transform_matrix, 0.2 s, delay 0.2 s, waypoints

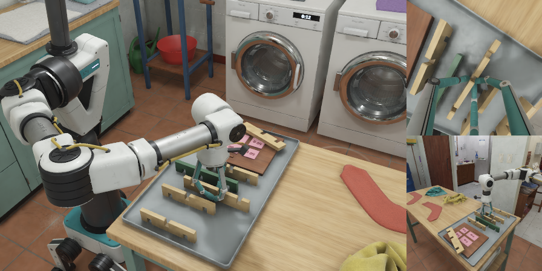R 549 -61 24, 0 0 -100, -3 -100 0, 7, tips 0 -19 199, 4 3 199, -5 3 199. Base. Camera 903 -744 857, -38 68 -62, 89 46 -4
matrix: 0.999 -0.034 0.001 0.549 -0.034 -0.999 0.001 -0.061 0.001 -0.001 -1.000 0.024; gripper: 0.007; thumb: 0.000 -0.019 0.199; index: 0.004 0.003 0.199; middle: -0.005 0.003 0.199
base: 0.000 0.000 0.000

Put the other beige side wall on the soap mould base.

matrix: 0.999 -0.034 -0.002 0.549 -0.034 -0.999 0.006 -0.061 -0.003 -0.006 -1.000 0.044; gripper: 0.000; thumb: 0.000 -0.013 0.197; index: -0.001 -0.001 0.196; middle: 0.002 -0.001 0.196
base: 0.000 0.001 0.000
